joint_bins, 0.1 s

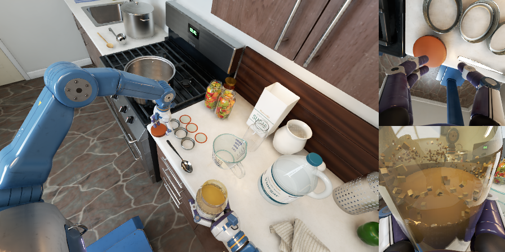R joints 131 9 101 79 -84 -61, 537 -39 1077, 1 100 -8, 100 -1 0, 58, tips 0 -46 143, 12 30 145, -12 29 145. L joints 136 16 80 -17 -58 103, 590 347 977, -7 4 -100, 25 -97 -5, 56, tips 0 40 145, 12 -33 147, -12 -34 147. Torso joints 716. Camera 355 -134 1681, 40 47 -79, 82 -57 8

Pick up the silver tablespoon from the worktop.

128 128 128 128 128 128 87 128 128 128 128 128 128 128 128 128 124 120 122 134 119 148 72 128 124 128 128 131 128 128 131 128 128
